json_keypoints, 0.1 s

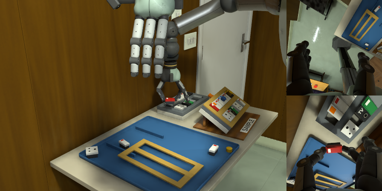R 516 -428 110, 0 0 -100, -95 -30 0, 39, tips 0 -30 145, 23 78 145, 0 26 146, -23 79 145. L 418 246 457, 0 0 -100, 0 -100 0, 126, tips 0 76 145, 23 -74 147, 0 -74 147, -23 -74 147. Base. Camera 279 813 598, 27 -90 -35, -96 -28 -2
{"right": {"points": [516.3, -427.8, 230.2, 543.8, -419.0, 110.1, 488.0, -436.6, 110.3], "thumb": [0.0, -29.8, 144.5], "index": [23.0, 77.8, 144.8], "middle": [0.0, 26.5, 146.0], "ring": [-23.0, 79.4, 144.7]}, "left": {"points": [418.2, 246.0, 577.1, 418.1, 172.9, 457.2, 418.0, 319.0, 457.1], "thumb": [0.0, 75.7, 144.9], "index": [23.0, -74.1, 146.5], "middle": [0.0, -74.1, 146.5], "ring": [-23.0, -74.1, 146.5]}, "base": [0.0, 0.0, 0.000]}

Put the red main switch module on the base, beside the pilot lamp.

{"right": {"points": [527.9, -457.5, 227.7, 549.4, -456.8, 107.7, 505.5, -457.6, 107.8], "thumb": [0.0, -10.8, 138.7], "index": [23.0, 77.6, 144.9], "middle": [0.0, -1.9, 135.3], "ring": [-23.0, 79.3, 144.8]}, "left": {"points": [418.1, 245.8, 577.1, 418.0, 172.7, 457.2, 417.9, 318.8, 457.1]}, "base": [-0.1, 0.1, 0.000]}
